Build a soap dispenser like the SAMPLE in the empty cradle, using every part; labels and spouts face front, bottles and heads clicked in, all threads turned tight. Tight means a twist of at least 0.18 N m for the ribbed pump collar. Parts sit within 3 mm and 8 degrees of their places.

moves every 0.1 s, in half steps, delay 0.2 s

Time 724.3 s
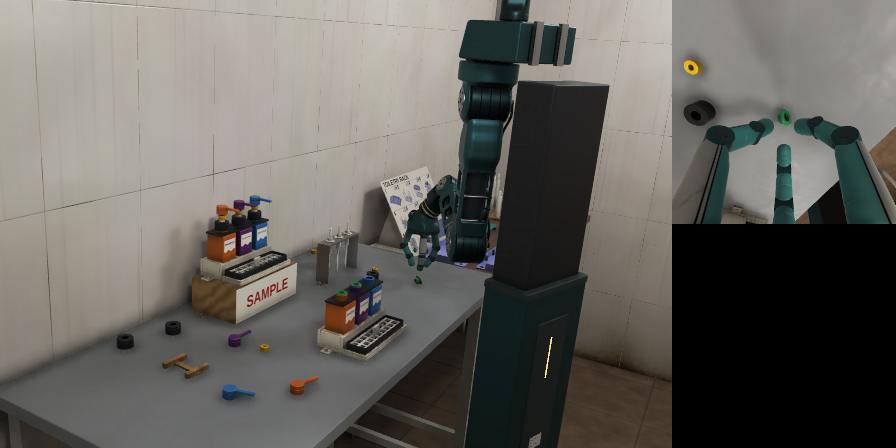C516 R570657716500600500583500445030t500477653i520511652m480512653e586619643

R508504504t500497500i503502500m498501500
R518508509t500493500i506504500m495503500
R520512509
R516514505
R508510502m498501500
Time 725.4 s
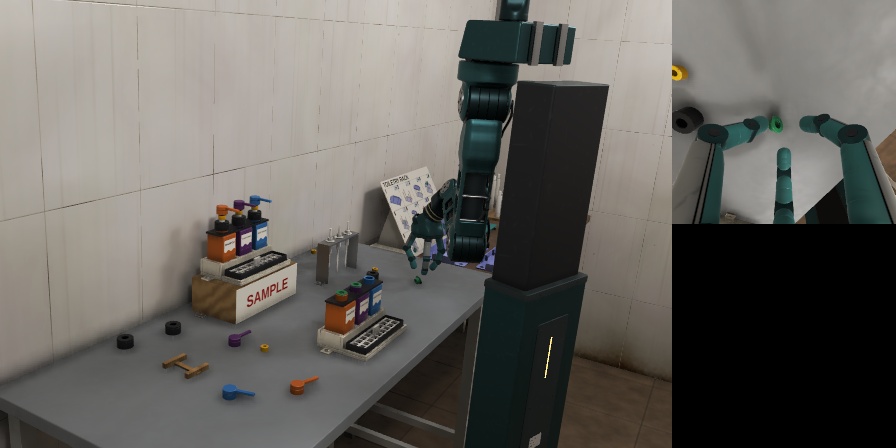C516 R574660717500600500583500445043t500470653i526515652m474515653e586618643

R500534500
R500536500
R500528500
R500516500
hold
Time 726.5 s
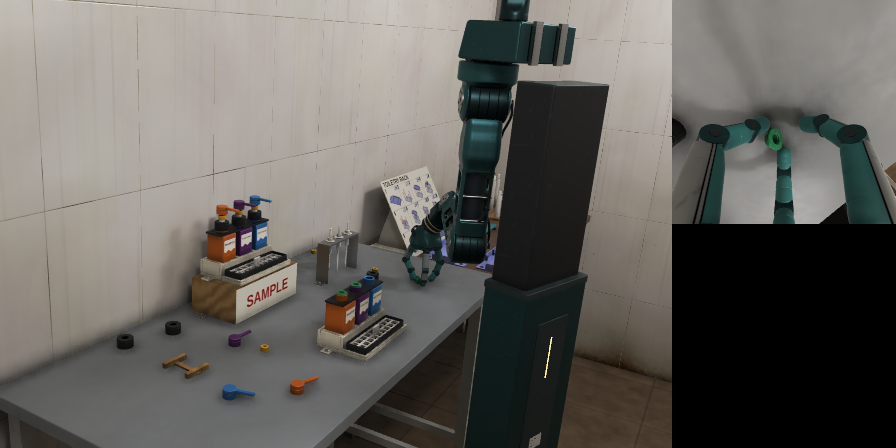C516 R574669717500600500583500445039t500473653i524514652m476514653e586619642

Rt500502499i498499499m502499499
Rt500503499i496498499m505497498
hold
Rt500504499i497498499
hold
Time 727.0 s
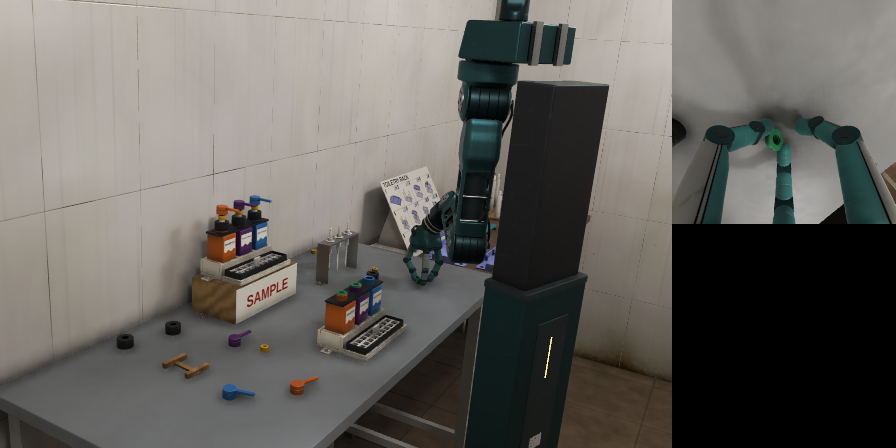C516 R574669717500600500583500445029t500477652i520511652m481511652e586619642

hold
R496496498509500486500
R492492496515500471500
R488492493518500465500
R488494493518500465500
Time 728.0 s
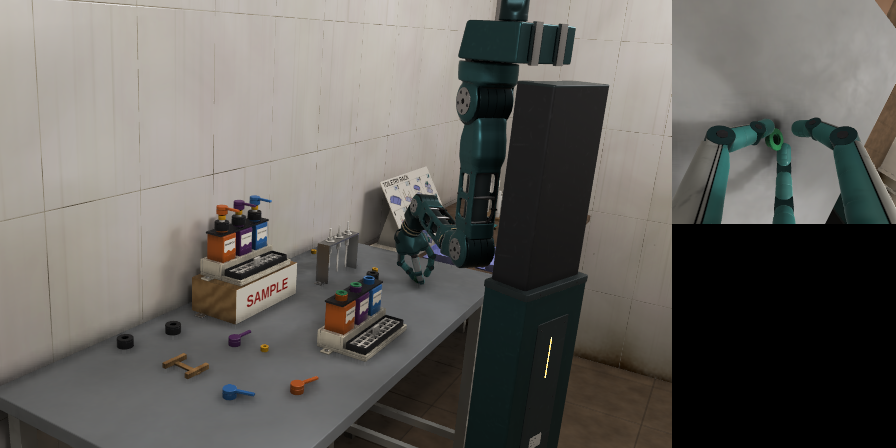C516 R572667716536592518580480443026t500478652i517510651m481511652e588618634

R490504496516500469500t500503499m503498499
R494502498511500479500t500501500m501499500
R498500500t500499500m499500500
Rt500499500i501501500m499501500
Rt500498500i502501500m498501500
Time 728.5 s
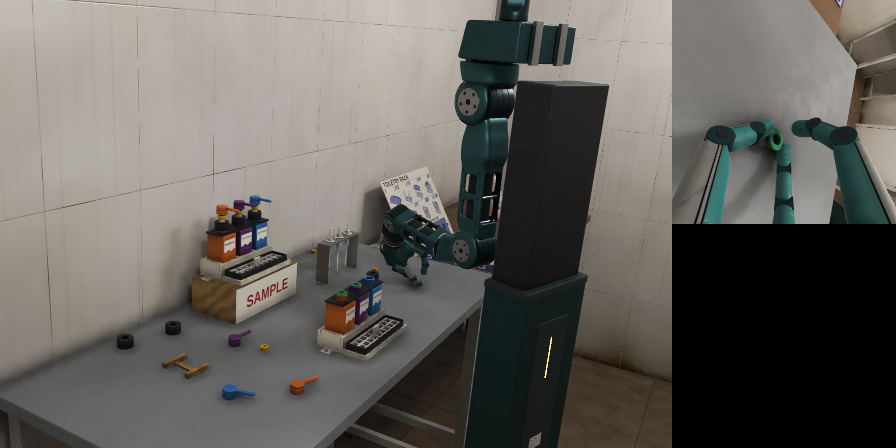C516 R570667715560574530572467439026t500478653i517510651m481511652e589618636

Rt500497500i503502500m498501500
Rt500496500i504502501m497502500
Rt500496500i504502501m497502500
Ri504502501
Ri503502501m498501500
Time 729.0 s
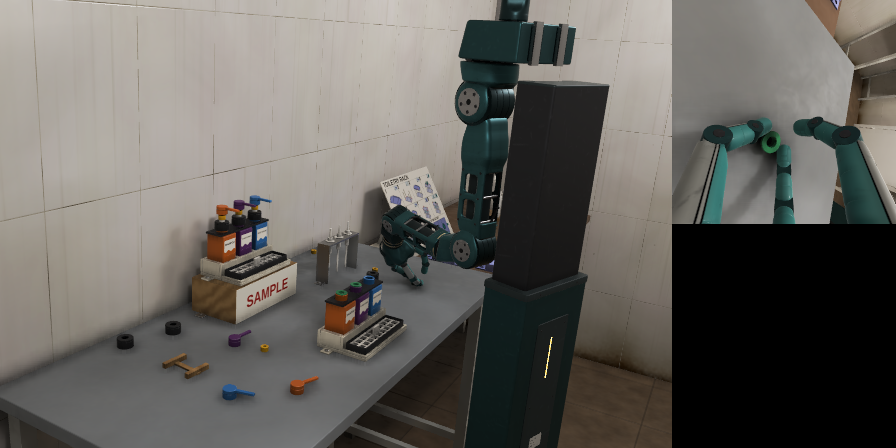C516 R570667715560574530572467439032t500474653i519511651m478513653e589618636

Ri503502501
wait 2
R496488498
R496476498498500504500
R498468500489500517500
R502466500482500533500
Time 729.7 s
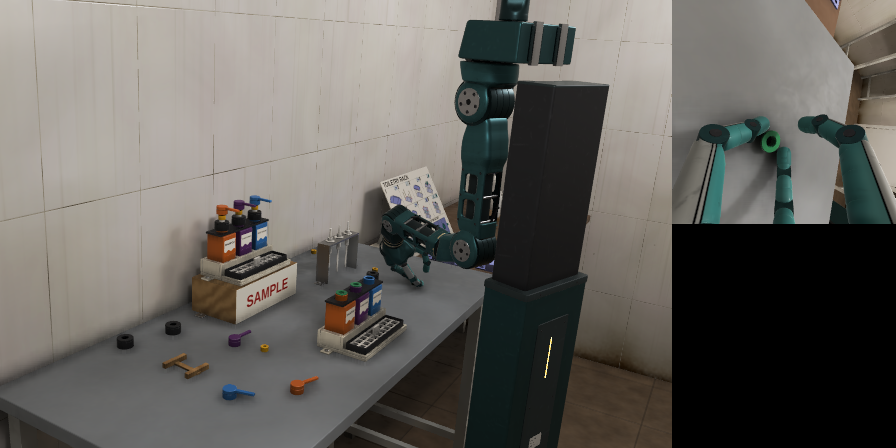C516 R570666715560574530572467439040t500471653i524514652m475514653e589618636

R502468502480500543500
R504472502478500545500
R506478504478500543500
R506486504478500543500
R506494504478500543500
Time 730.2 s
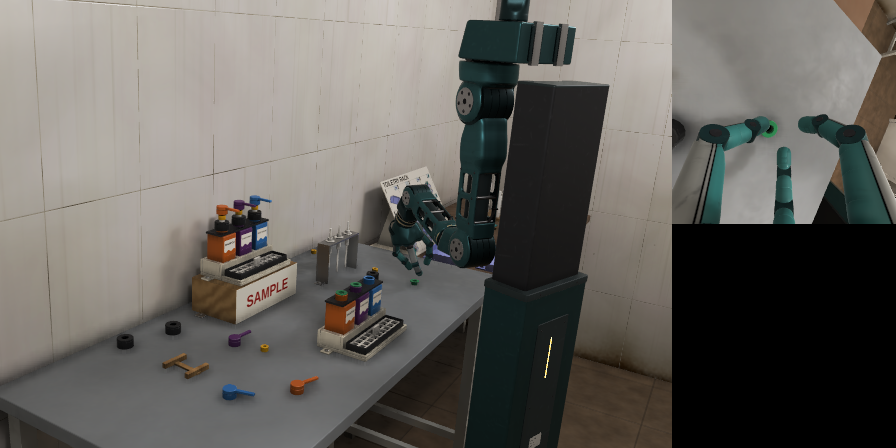C516 R569658715535592518580481443040t500471653i524514652m475514653e588618636

R506498504478500541500
R504500502487500525500
R502500500496500510500
hold
hold
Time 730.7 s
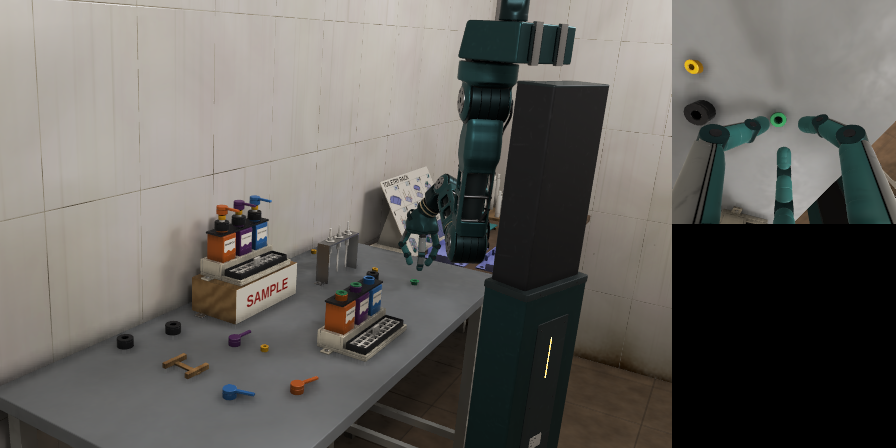C516 R570657715501600500583500445040t500471653i524514652m475514653e586619642

hold
hold
R496512498500496500500
R490526496500490500500
R490532496500490500500
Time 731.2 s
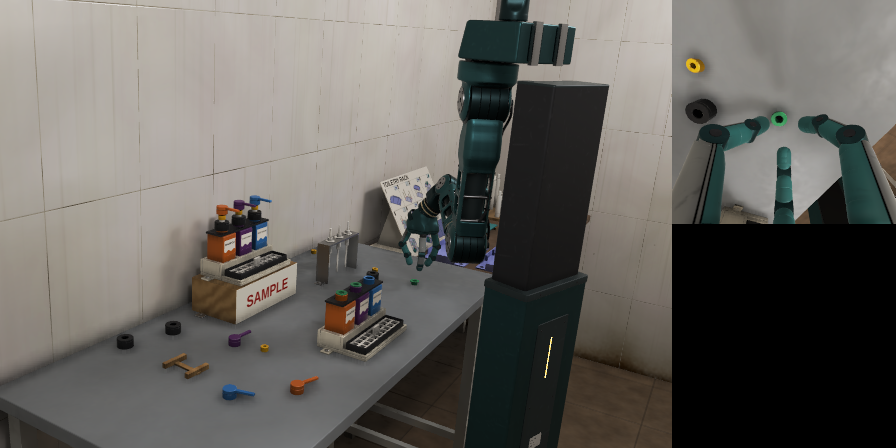C516 R570657715500600500583500445040t500471653i524514652m475514653e586619642

R492528498500492500500
R496516498
hold
R500500500
R500500500
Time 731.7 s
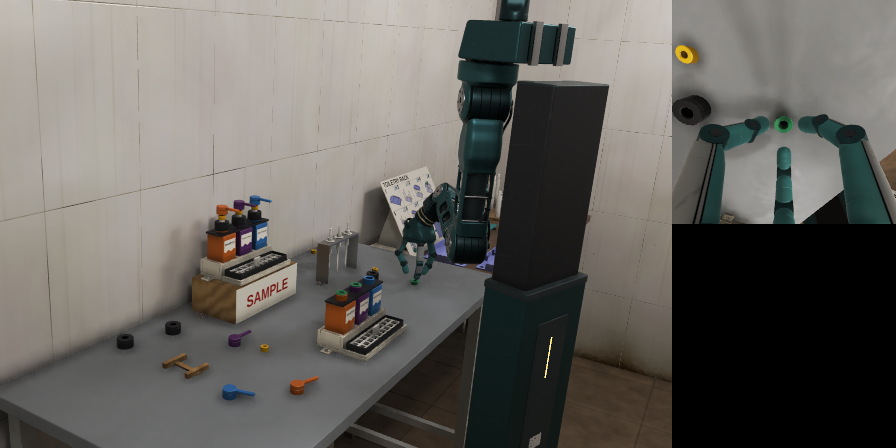C516 R568663714500600500587500451040t500471653i524514652m475514653e586619641

R500502500
R500514500
R500524500
R500528500
R500526500
R500516500
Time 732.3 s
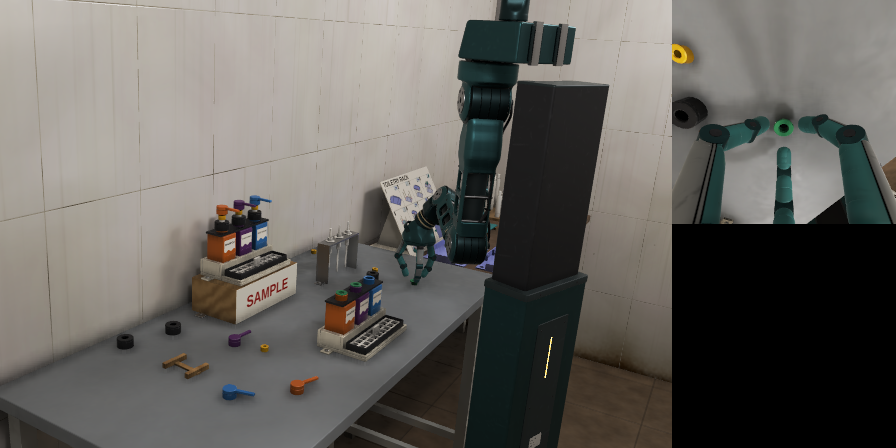C516 R568666714500600500587500451040t500471653i524514652m475514653e586619641

hold
hold
Rt500504500i498499500m503498500
Rt500506500i496498500m505497500
hold
Rt500506500i496498500m505497500
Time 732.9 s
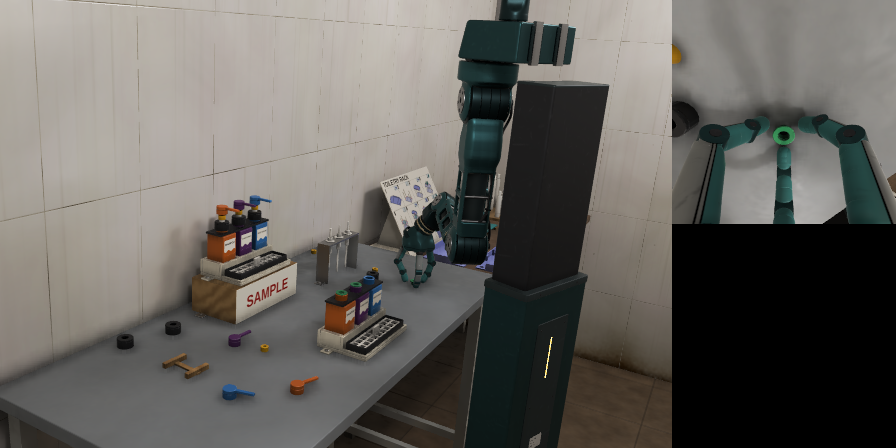C516 R568669714500600500587500451039t500472653i524514652m476514653e586619640

Rt500506500i496498500m505497500
Rt500506500i496498500m505497500
Rt500506500i496498500m505497500
Rt500501499i499499499m502499499
Rt500504498i495497498m505497497
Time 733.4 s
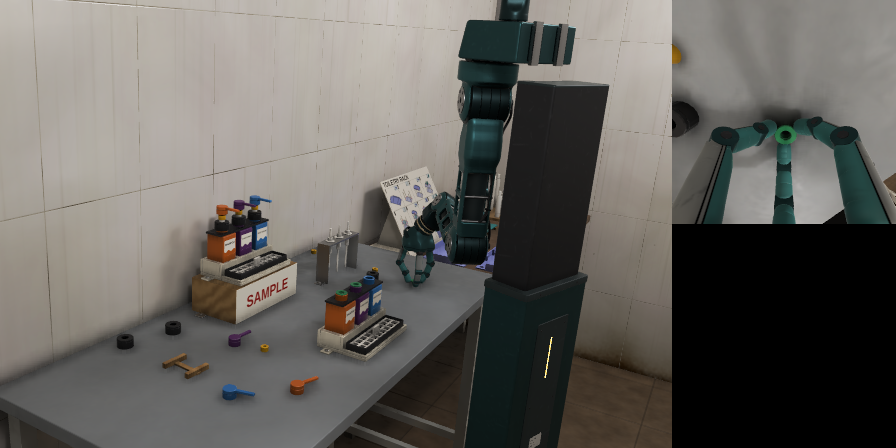C516 R568669714500600500587500451024t500481653i519511653m483510653e586619640

R500502500i495497497
hold
hold
hold
R500486500
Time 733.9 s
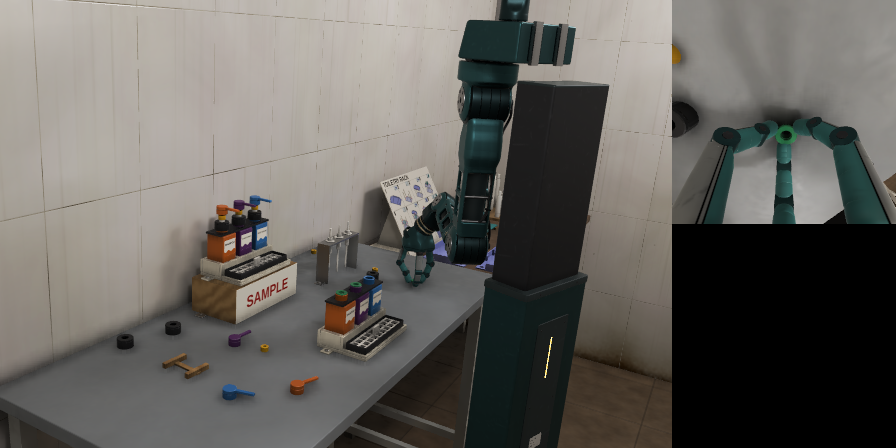C516 R568669714500600500587500451021t500483653i519511652m484509652e586619640

R500472500
R500464500
R500466500
R500478500
hold
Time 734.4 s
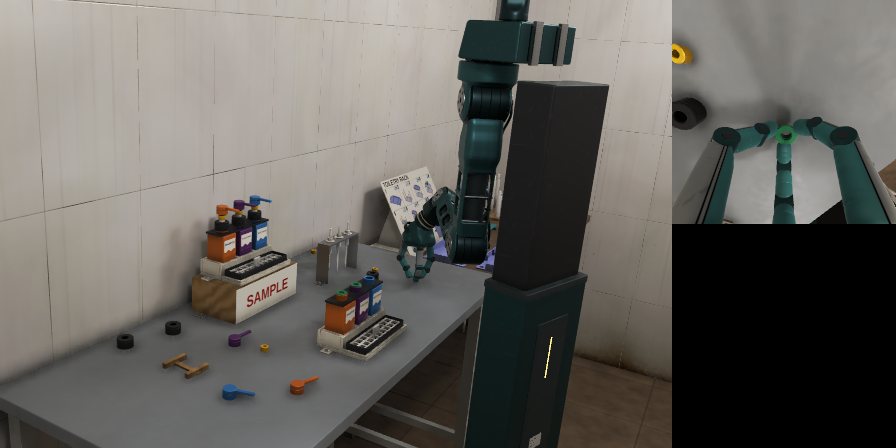C516 R568665714500600500587500451021t500483653i519511652m484509652e586619641

hold
hold
R500496502
R500482500e500482500
R500466500e500464500
R500454500e500456500
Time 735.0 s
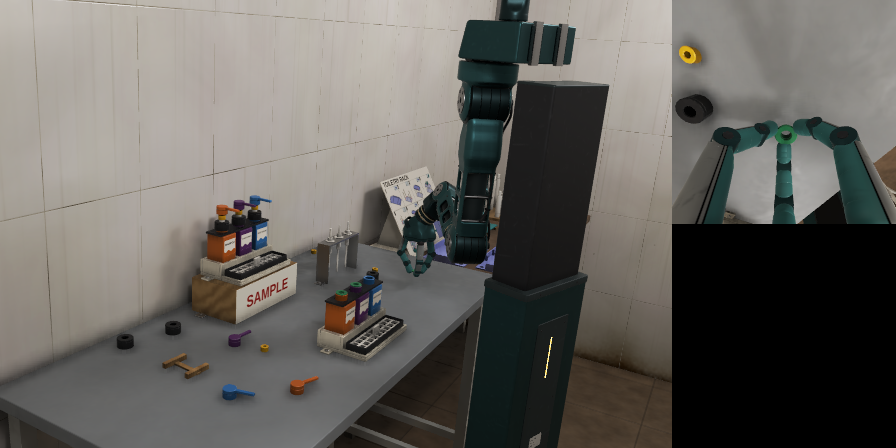C516 R568662714500600500587500451021t500483653i519511652m484509652e586619641

R500450500e500458502
R500450500e500458502
R500462500m504499498e500458500
R500480500e500466496
hold
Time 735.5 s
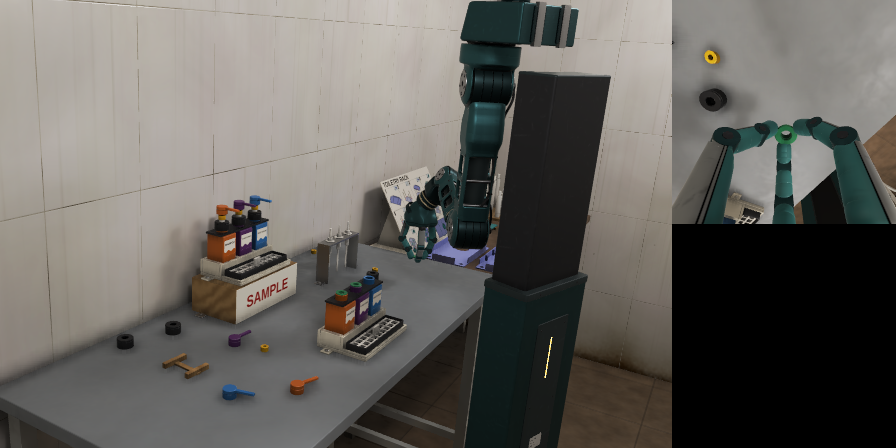C516 R568650714500600500587500451021t500483653i519511652m484509652e586608642

hold
hold
hold
R498498498500498500500
R491494482500494500500
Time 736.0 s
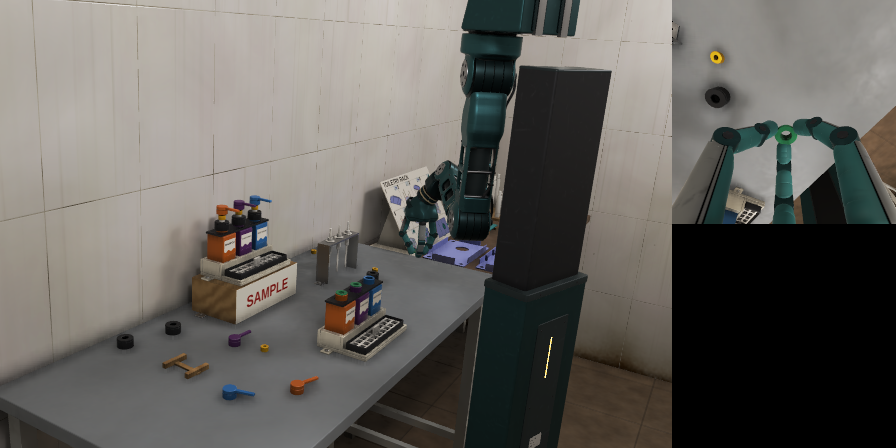C516 R568647714500600500587500451022t500483653i518511652m484509652e586604641

R480490461500486500500
R465484430500472500500
R453478406500460500500m504499499
R445476391500450500500
R441474389500444500500
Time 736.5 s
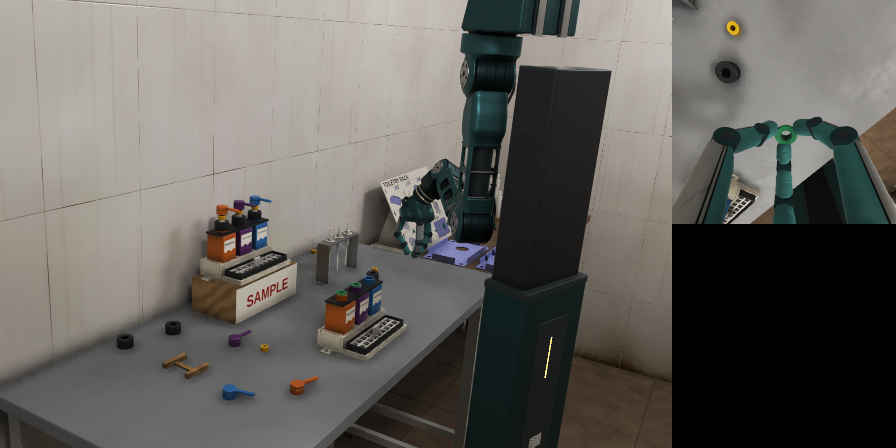C516 R562645704500600500594500465022t500483653i518511652m484509652e587604635

R437470395500438502500
R433468403502432502500
R433470399500426502500
R437474391498422502500
R446478379496422500500
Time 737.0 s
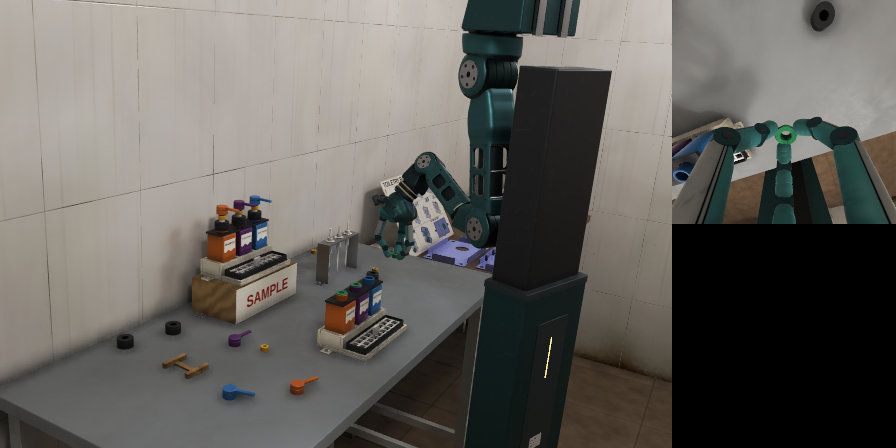C516 R546637676500600503598500520022t500483653i518511652m484509652e594602624

R452482374494422498500
R456488384494428498500
R457494406496440500500
R467504436496460500500m504499499
R480510465496480502500m504499499
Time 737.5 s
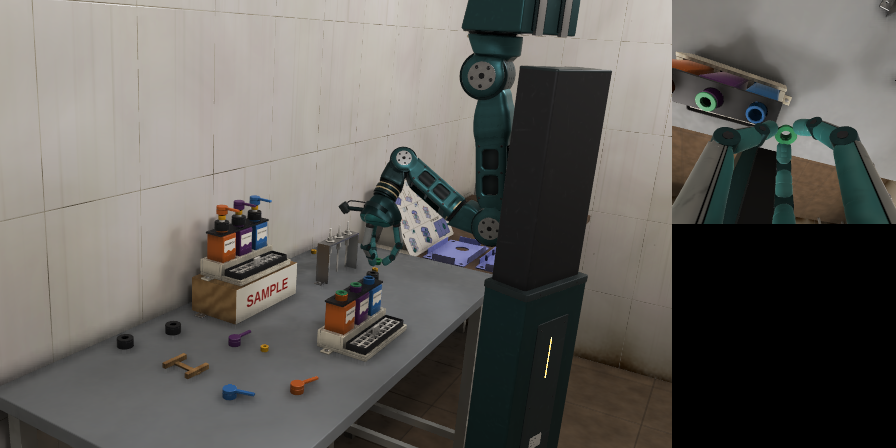C516 R533632645501600501563499578022t500483653i518511652m484509652e599603633

R491508486498492502500m504499498
Rm505499498
Rm504499498
Rm504499499
R500504500m504499499
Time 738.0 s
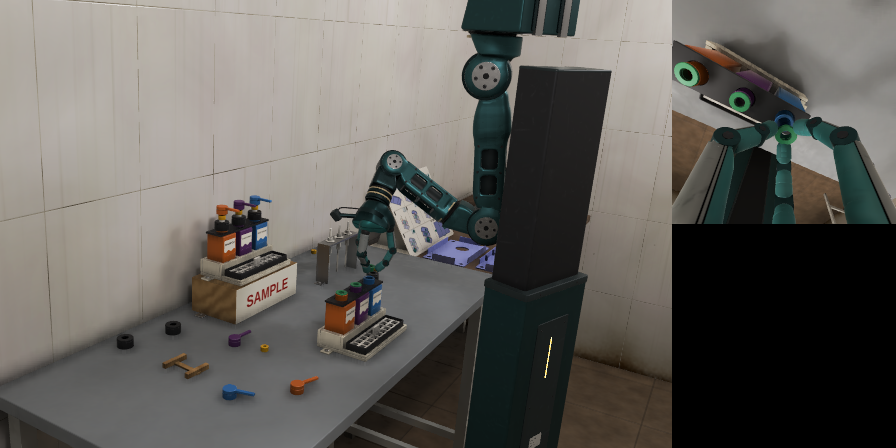C516 R529634638500600501551499586022t500483653i518511652m484509652e596603637

R498516500i496498499m504499499
R498526498m504499498
R498520498m504499498
R498510500i495497498m504499498
R498504500m504500499
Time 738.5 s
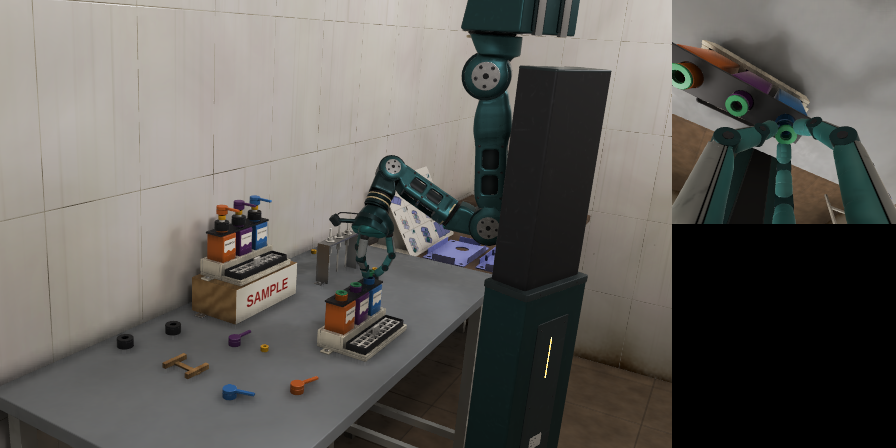C516 R529637638500600500551500586022t500483653i519511652m484509652e597603636

R498502498m504500499
R502502498m504500499
Rm504499498
R502500502m505499498
R502500502m504499498
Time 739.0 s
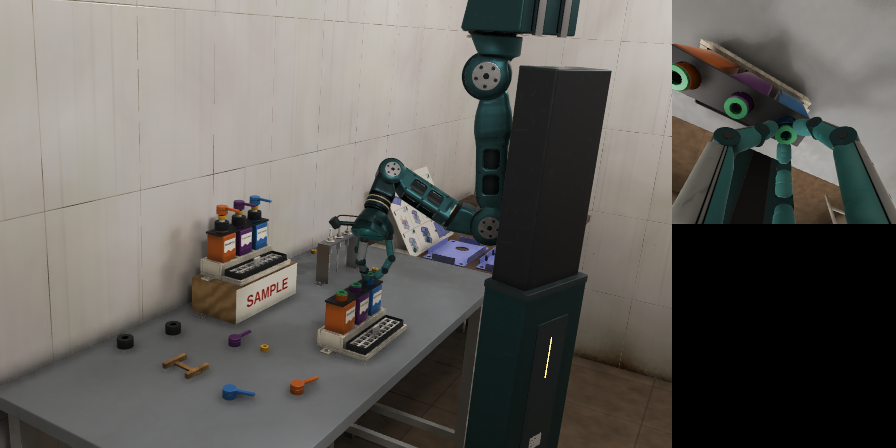C516 R529638638500600500551500586022t500483653i518511652m484510653e598603636

R500502502m504499499
R498504502m504499499
R498506500m504499499
R500506500m504499499
R500506500m505499498
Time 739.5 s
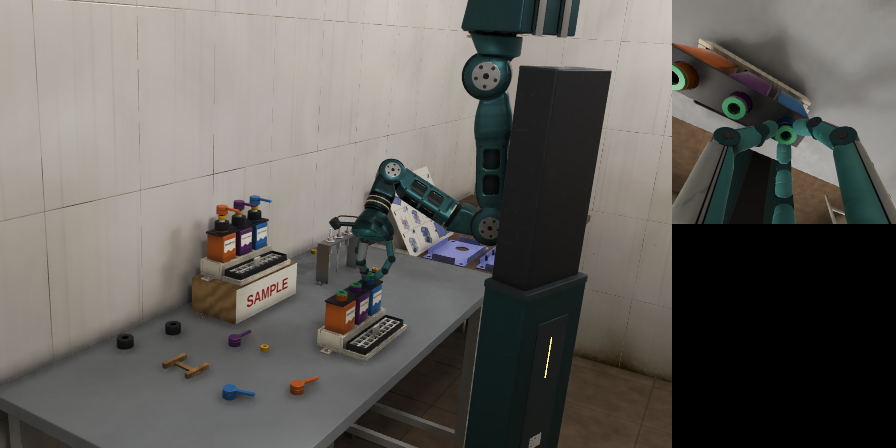C516 R529639638500600500551500586022t500483653i518511652m483510653e598603636

Rm504499498
R500502500m504499498
Rm504499499
Rt500502499i497498499m503499500
Rt500501500i499499500m501500500
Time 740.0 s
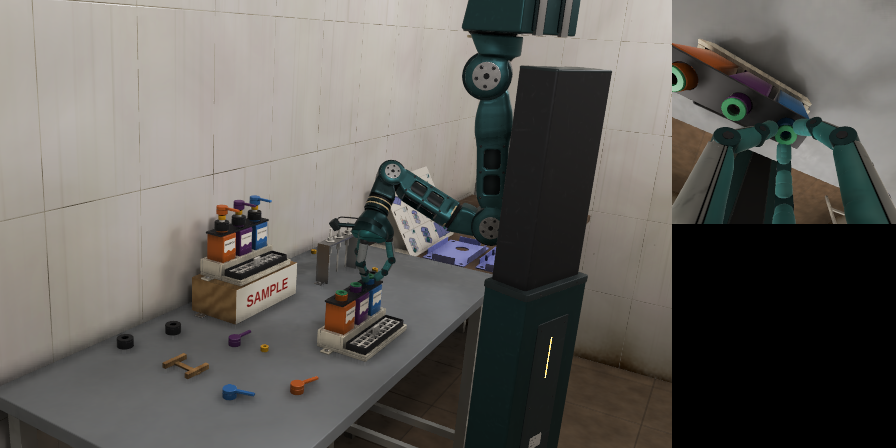C516 R529640638500600500551500586022t500483653i518511652m484509652e598603636

Rt500499500i501500500m500500499
Rt500498500i501501500m499501500
Rt500498500i502501500m498501500
Rt500497500i502501500m497502500
Rt500492500i505503500m494503500
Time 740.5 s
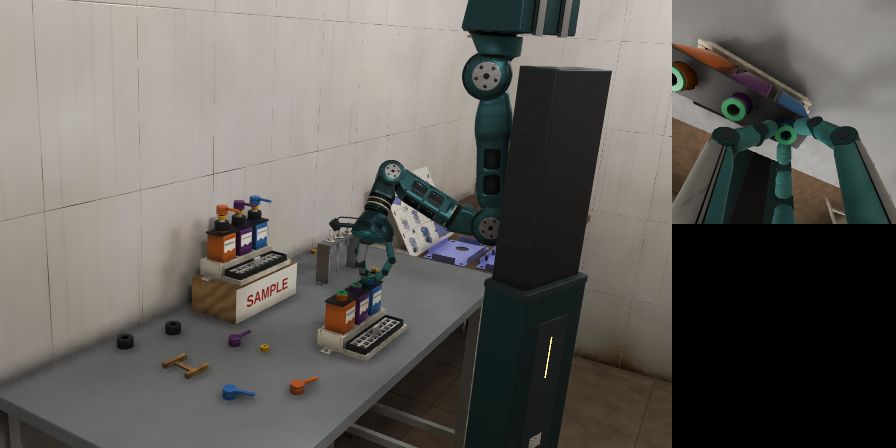C516 R529640638500600500551500586024t500481653i520511653m483510652e598603636

Rt500493500i503502500m494503500
Ri501501500m497502500
hold
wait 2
R500484502
R498468510500498500500t500503500i497498500m502499500
